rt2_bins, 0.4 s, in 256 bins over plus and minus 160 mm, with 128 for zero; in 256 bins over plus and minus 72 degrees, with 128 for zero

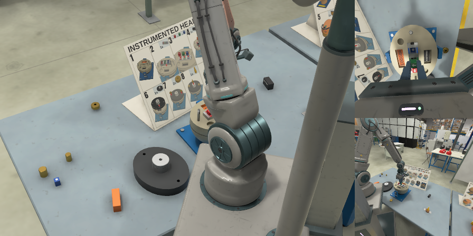R 151 -326 175, 0 0 -100, -71 71 0, 15. Base. Camera 22 767 1079, 17 -73 -66, -97 -24 1

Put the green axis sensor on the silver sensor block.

0 128 128 125 128 128 128 255 128 128 128
